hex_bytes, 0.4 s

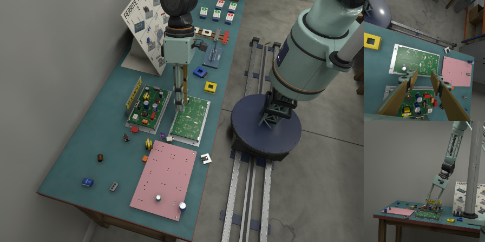R 48 679 530, 8 92 -39, -23 -36 -90, 47. Base. Camera 772, 6 84 55, 100 -7 0

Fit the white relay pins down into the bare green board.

7D18E08677FD819461BBC800800800
